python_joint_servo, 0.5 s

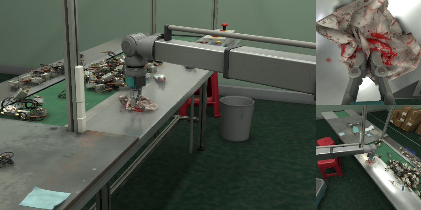R joints 66 228 228 0 -90 24, 427 -855 763, 0 0 -100, -100 0 0, 4. Torso joints 458. Camera 979 442 1217, -42 -86 -31, -90 44 1
arm.servo_j([1.156, 0.228, 0.228, 0.002, -1.575, 0.415])
arm.gripper.move(0.004)
torso.move(0.458)

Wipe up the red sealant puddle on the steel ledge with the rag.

arm.servo_j([1.145, 0.218, 0.218, 0.000, -1.575, 0.426])
arm.gripper.move(0.005)
